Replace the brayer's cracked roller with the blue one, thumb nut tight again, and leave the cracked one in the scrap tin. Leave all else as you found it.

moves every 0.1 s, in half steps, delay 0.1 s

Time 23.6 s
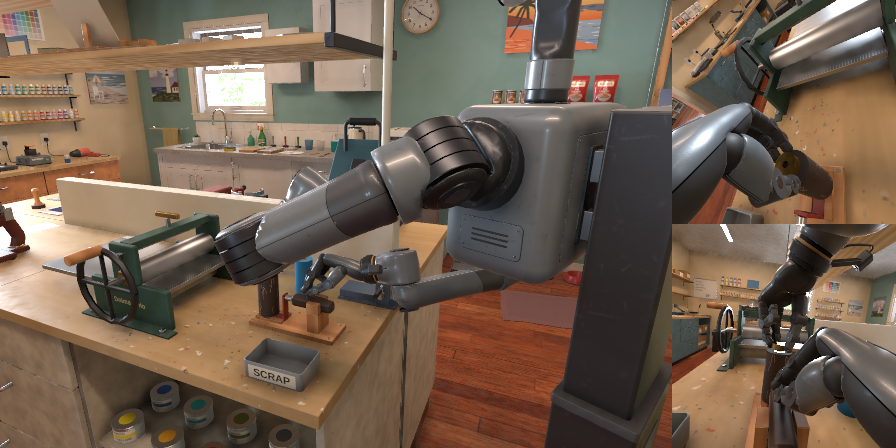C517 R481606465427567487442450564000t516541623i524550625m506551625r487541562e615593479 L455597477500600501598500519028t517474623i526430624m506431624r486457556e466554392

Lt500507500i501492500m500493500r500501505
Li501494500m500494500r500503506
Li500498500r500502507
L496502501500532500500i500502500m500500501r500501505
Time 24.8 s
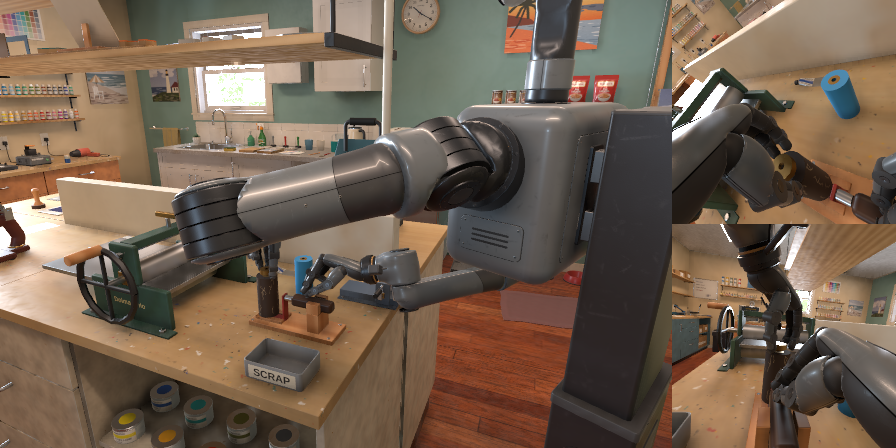C517 R481606465427567487442450564000t516541623i524550625m506551625r487541562e615593479 L455597476500600499529499404039t516481623i526425624m506426625r487460567e462532365

L493500502502580499500
L494500500502576499500
L494500500500576500500
L495500503500582500500
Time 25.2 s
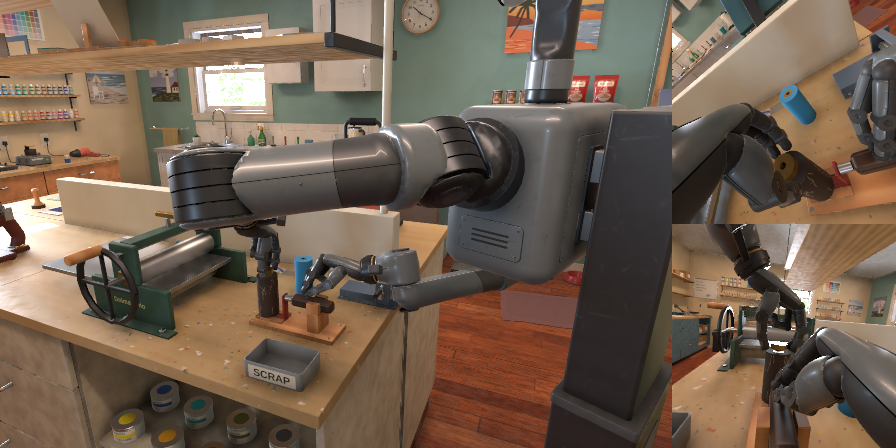C517 R481606465427567487442450564000t516541624i524550625m506551625r487541562e615593479 L454597476499600500472499404039t516481623i526425624m506426625r487460567e460527369

L497502503501588498500e495536555
L497502503501596498500
L498502501499606498500
L497500503498610499500
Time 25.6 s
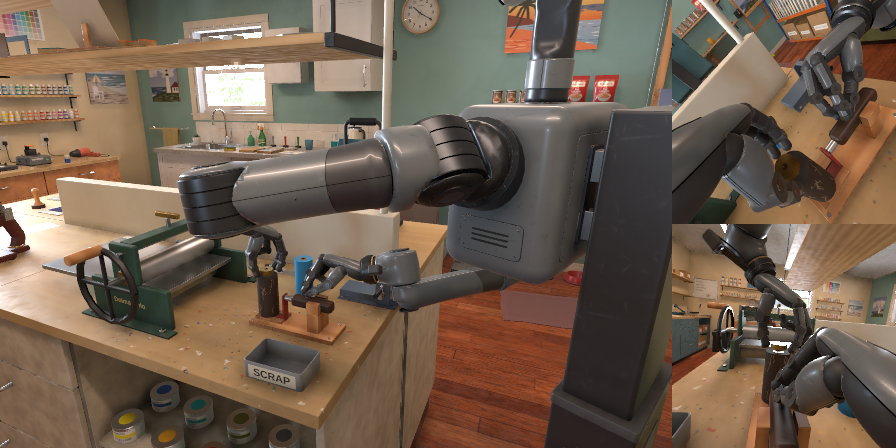C517 R481606465427567487442450564000t516541624i524550625m506551625r487541562e615593479 L454596476500600501416500446039t516481623i526425624m506426625r487460567e459534384

L495502503498612499500
L496502501498612499500t500494500i499506500m500506500e519502611
L496502501498612501500t500489500i499511500m500512500
L496502501498584501500t500489500i499511500
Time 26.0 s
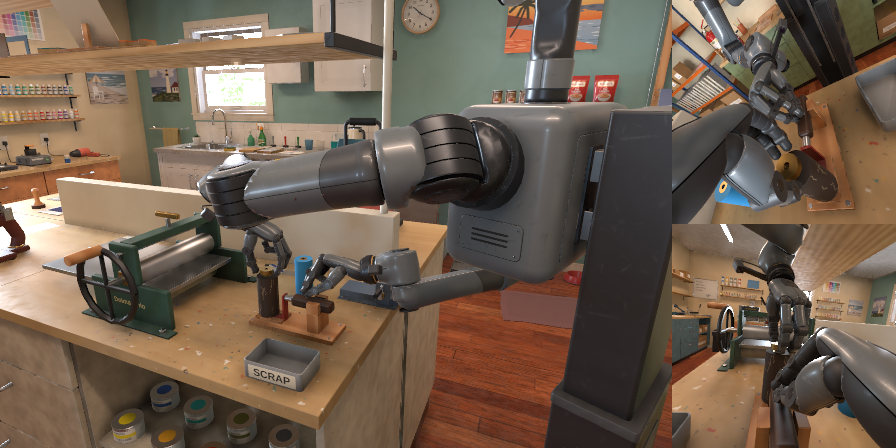C517 R481606465427567487442450564000t516541624i524550625m506551625r487541562e615593479 L454596477500600502403500525030t516477623i526430625m506431625r487460567e463536407

L496502501498540501500t501499500i500500499m500501500
L496502499498510501500t501494498i500501499m500499499r500500498
Lt501487496i500504498m500502497r500500497
Lt501485496i500507499m500505497
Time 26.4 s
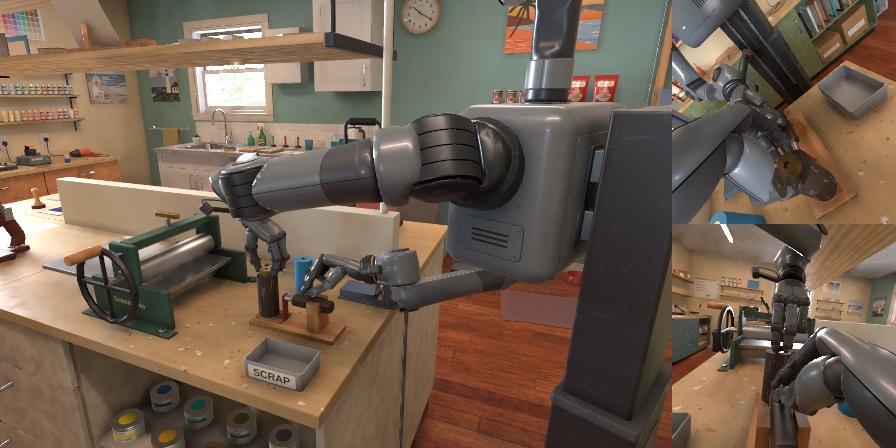C517 R481606465427567487442450564000t516541624i524550625m506551625r487541562e615593479 L454596476500600501409500542025t517474623i525432624m506434624r487460565e464536411

Lt501484496i499508498m500507498r500500497
L498502501500490500500r500500497
L498502499500450500500
L498502499499408502500r500500497e476496423
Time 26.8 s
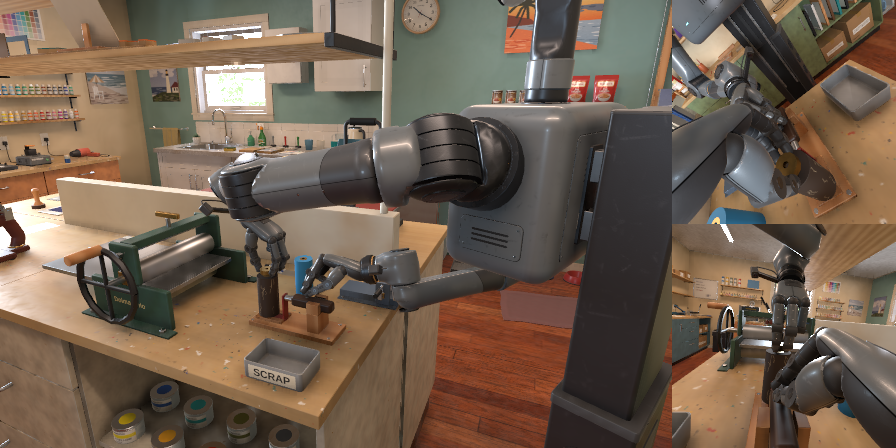C517 R481606465427567487442450564000t516541623i524550625m506551625r487541562e615593479 L454597477500600500404500527024t516474623i525433624m506435624r487460562e463536407

L499504498500390500500t502486497m500505498
L501504498501388498500t502485496m500506498r500500497
L500502500501388498500r500499497e489486389
L499504502500388500500t503484496
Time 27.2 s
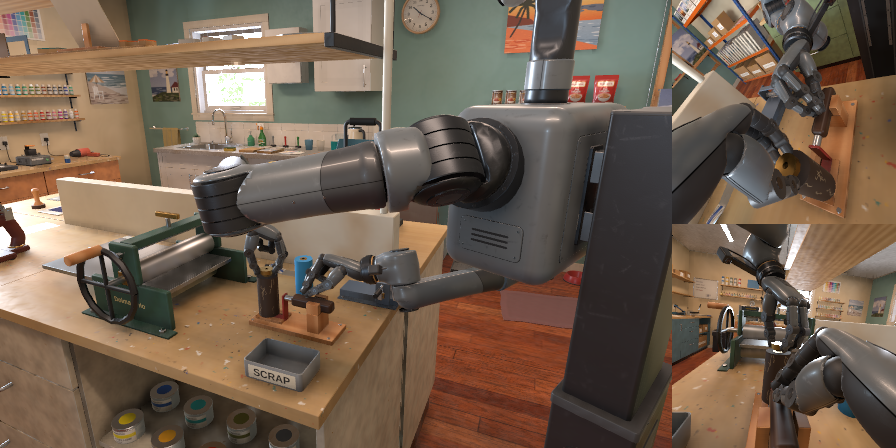C517 R481606465427567487442450564000t516541624i524550625m506551625r487541562e615593479 L454596476499600500415499448024t515474623i525433624m506435624r487459558e459534386

L500504500500396500500
L500504500500402500500r500499499
L502504501500410500500
L502504501502418501500
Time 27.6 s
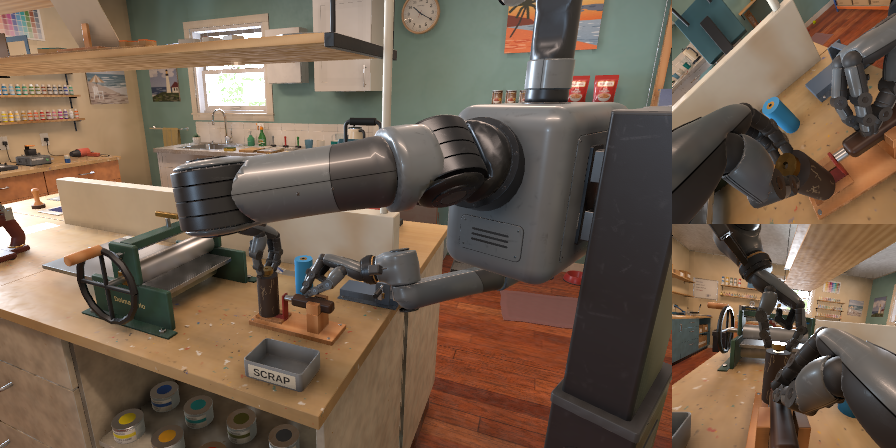C517 R481606465427567487442450564000t516541624i524550625m506551625r487541562e615593479 L454596476499600499472498404024t515474623i525433624m506435624r487458557e460528370

L504504501502422499500e511516461
L503504503500418500500e514558471
L503502503500408500500
L503502503502398501500
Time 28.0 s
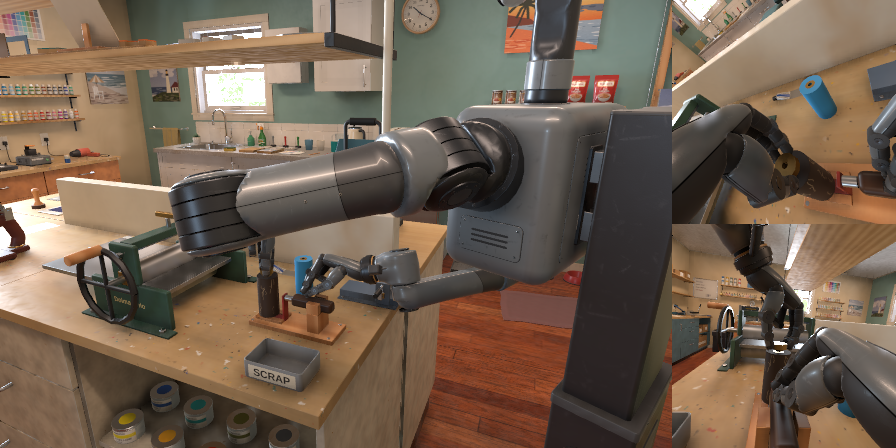C517 R481606465427567487442450564000t516541624i524550625m506551625r487541562e615593479 L454596476500600499533499406023t515473623i525433624m506434624r487458556e463536364

L503502505501392502500
L501502504499390502500
L500502506500388500500
L498502506498386499500t502493499i500504500m500504499
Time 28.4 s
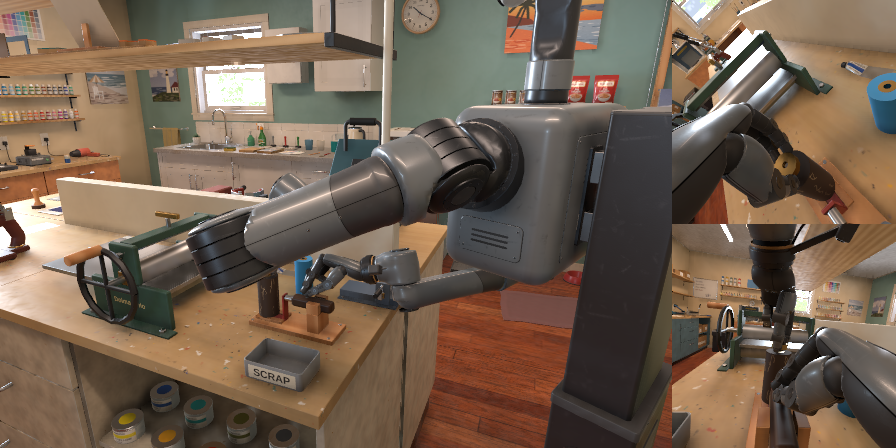C517 R481606465427567487442450564000t516541623i524550625m506551625r487541562e615593479 L454597477501600501595500469024t515473623i525433624m506434624r487458556e465551376

L498500506498388501500t499500500i500501500m500500501
L499500504t500501500i500499500m500499500
L499502502498526501500t500501500i500498500m500498500e491482481
L499504498500588500500t501502499i500498499m500498499
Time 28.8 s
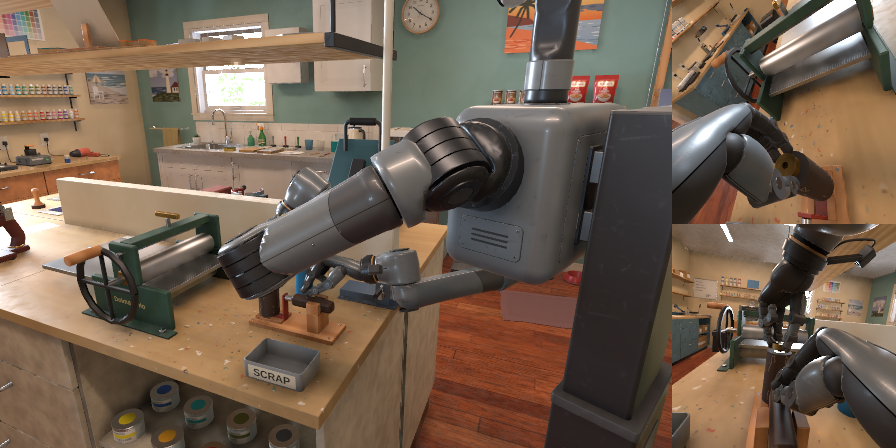C517 R481606465427567486442450564000t516541624i524550625m506551625r487541562e615593479 L455597477500600500600500495027t515475623i526431624m506432625r487458556e467556386

L497502495500610500500t500502500i500497500m500497500
L499502498500614500500t501506500i500495500m500494500r500501504
L499502502501614498500t501505501r500501505e490430425
L499502502502608499500m500497500r500500506
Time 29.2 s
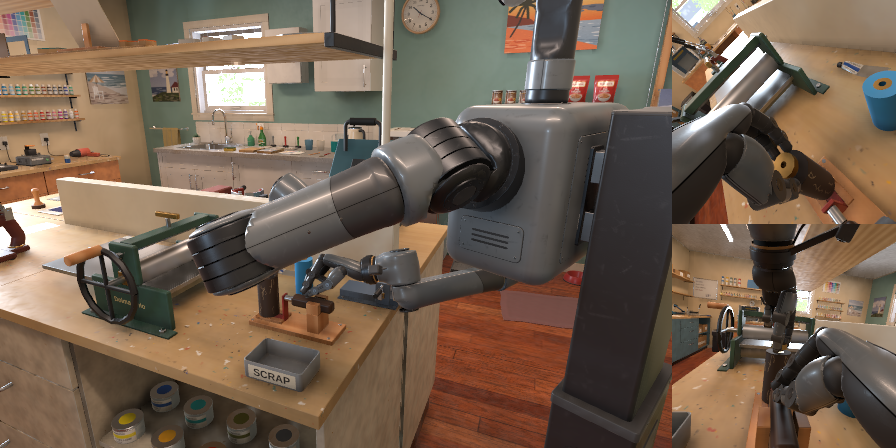C517 R481606465427567487442450564000t516541624i524550625m506551625r487541562e615593479 L455597477500600499556499417038t516480623i526426624m506425625r487459560e464543368

L496502499502600499500r500501506
L494502498501592498500r500501505e489438495
L493500502501586498500
L493500504502582499500r500500502
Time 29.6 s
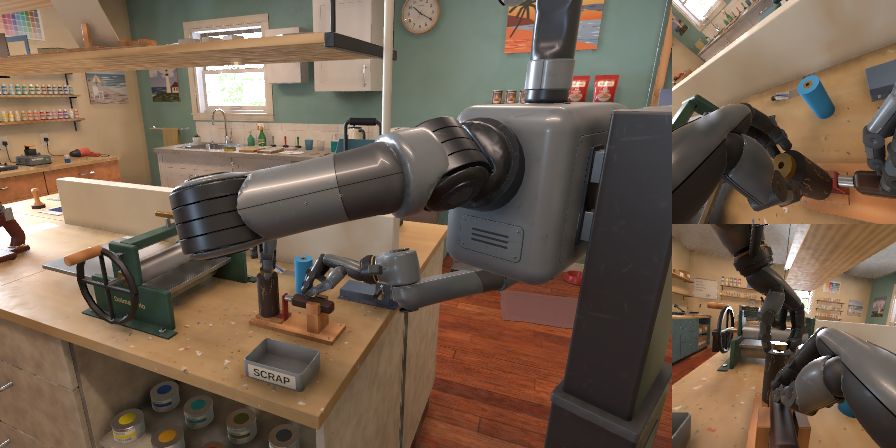C517 R481606465427567487442450564000t516541624i524550625m506551625r487541562e615593479 L455597476500600499500499400039t516481624i526426624m506425625r487460566e461531366

L495502503502582499500
L496500501500586500500t501500500
L495500503500592500500
L497500503501600498500
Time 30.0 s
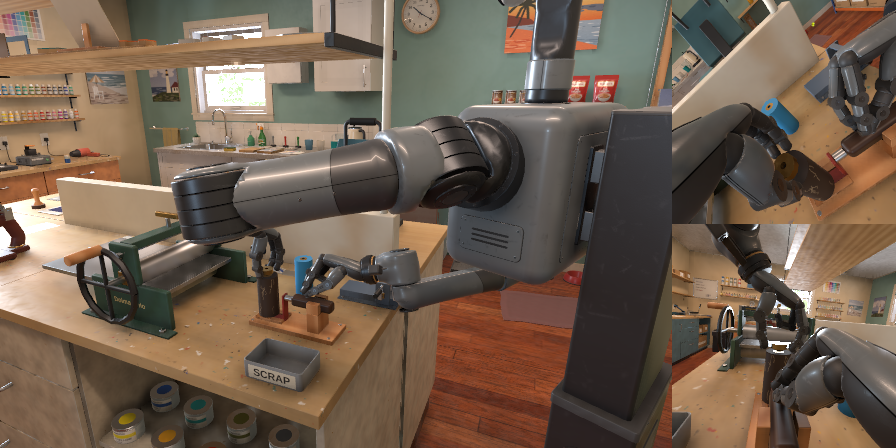C517 R481606465427567487442450564000t516541624i524550625m506551625r487541562e615593479 L454597476499600500441499420039t517481624i526426624m506425625r487460567e460533375

L497502503499608498500
L495502503498612499500
L495502503498612499500t500498500m500502500e512498615
L497502503498612499500t500492500i499506500m500507500
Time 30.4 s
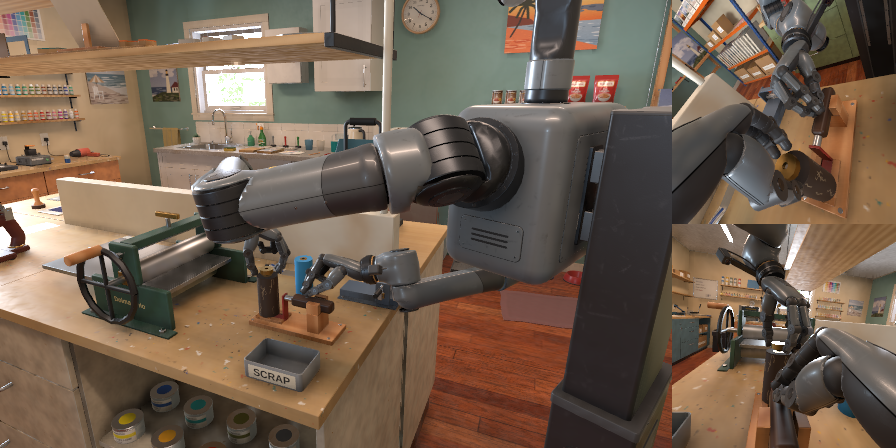C517 R481606465427567487442450564000t516541624i524550625m506551625r487541562e615593479 L454597476500600501401500488039t517481624i526426624m506426625r487460567e461537397

L495500503498610501500t500488500i499511500m500512500
L496500501498576501500i499511500
L498500501498532501500t500501500i500504501m500505500
Lt500495498i500502499m500501499
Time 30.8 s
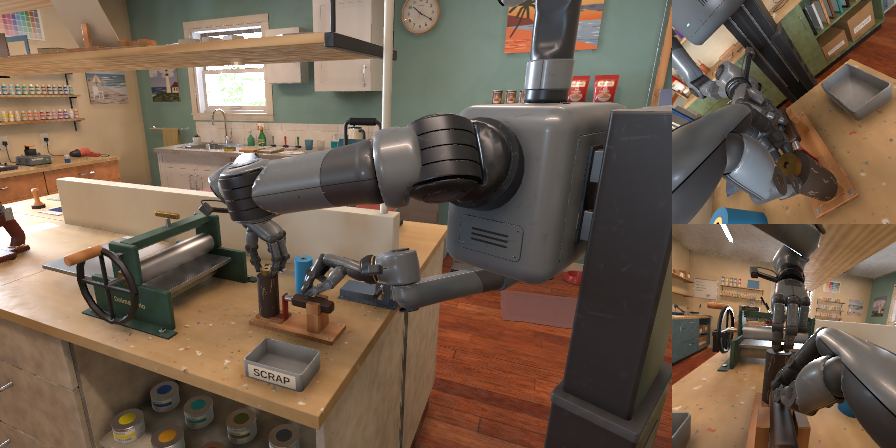C517 R481606465427567487442450564000t516541624i524550625m506551625r487541562e615593479 L454596477501600501409500542026t517476625i525433625m506435625r487460567e464536410

Lt501487496i500504498m500503498r500500497
Lt501480494i499507497m500506497
Lm500507497r500500497
L496502501500482500500i499509498r500500497e494492490
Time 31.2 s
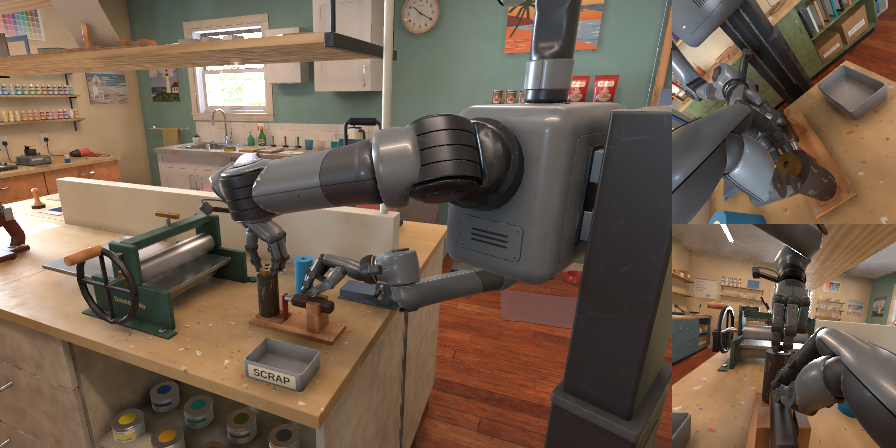C517 R481606465427567487442450564000t516541624i524550625m506551625r487541562e615593479 L454596477500600500409500542024t517474623i525432624m506435624r487460564e464537411

L498502499500440500500t502483496r500500497
L499502498500404500500r500500497
L499502498500390500500r500500497e476500398
L501502498500388500500
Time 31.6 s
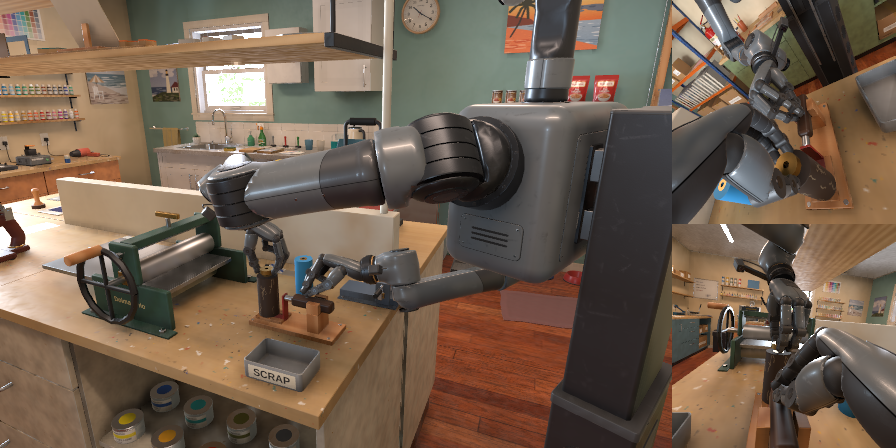C517 R481606465427567487442450564000t516541624i524550625m506551625r487541562e615593479 L454596477499600500401499483024t515474623i525433624m506435624r487460560e460536396

L500502500500386500500t504482495r500499497
L500502500501390498500e497476396
L501504498501398498500
L502504499500404500500r500499499
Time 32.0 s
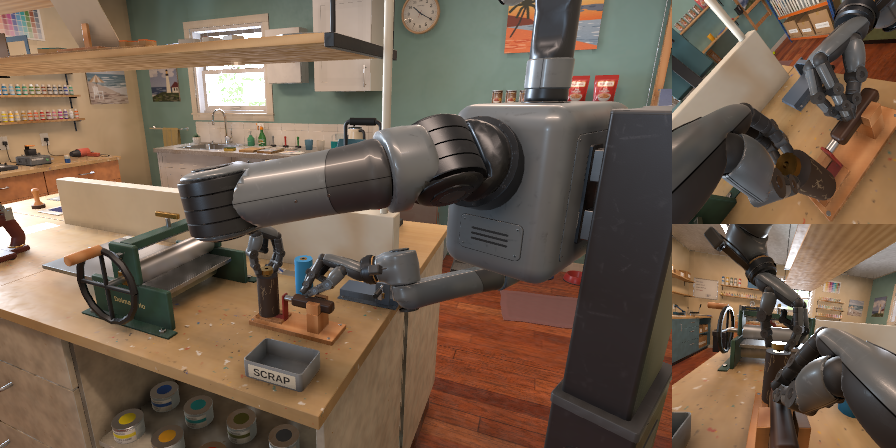C517 R481606465427567487442450564000t516541624i524550625m506551625r487541562e615592479 L454596476499600499444499417024t516474623i525433624m506435624r487459557e460531375

L504504501502412501500
L504504501502418499500
L506504502501422498500e511530466
L505504504500416500500e518574474
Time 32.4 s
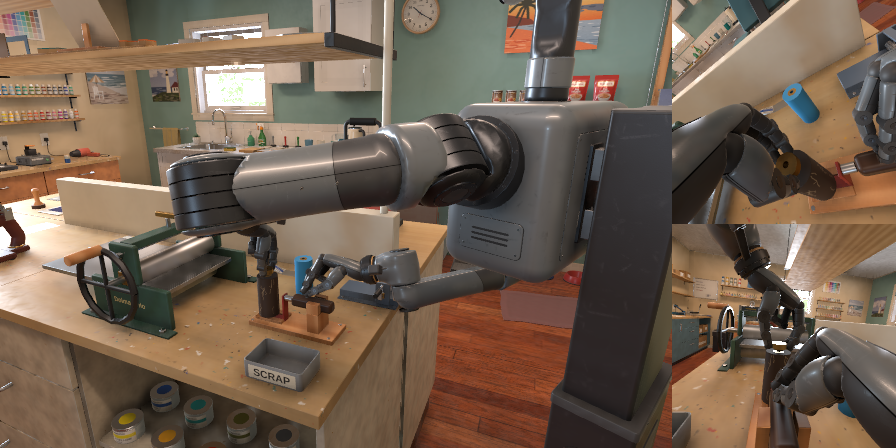C517 R481606465427567487442450564000t516541624i524550625m506551625r487541562e615593479 L454596476500600499503499400024t515474623i525433624m506434624r487458557e461531366

L505502504500406500500
L503502503502398501500t506483496r500499499e515574512
L503502505500392500500
L503502505500388500500
